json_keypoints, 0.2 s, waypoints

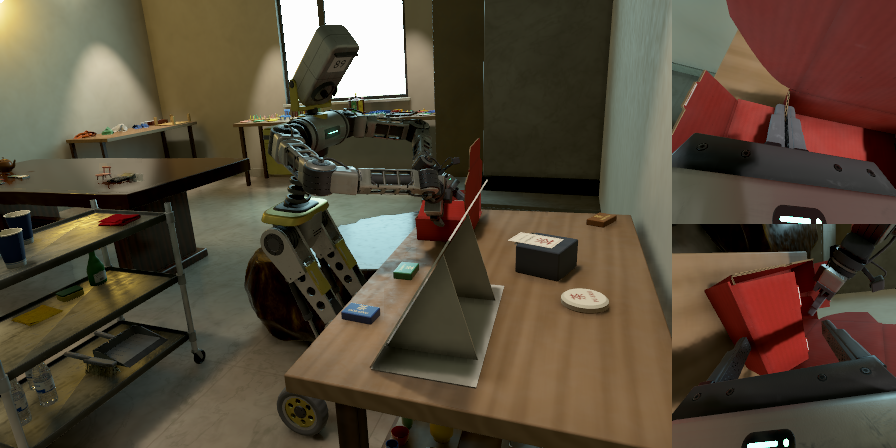R 505 -93 110, -2 83 -56, -1 56 83, 100. L 544 133 56, 77 3 -64, 4 -100 0, 2. Base. Camera 872 -1548 537, -43 85 -30, 90 43 -8
{"right": {"points": [507.2, -193.0, 176.9, 505.4, -126.6, 60.4, 503.6, -60.0, 160.1]}, "left": {"points": [451.9, 129.7, 132.4, 544.7, 122.2, 55.9, 543.8, 144.2, 55.9]}, "base": [0.0, 0.0, 0.000]}

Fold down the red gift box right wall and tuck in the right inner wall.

{"right": {"points": [508.4, -194.1, 173.4, 506.0, -124.8, 58.6, 504.4, -60.7, 159.8]}, "left": {"points": [452.6, 130.2, 124.6, 544.6, 123.7, 47.1, 543.8, 143.9, 47.1]}}
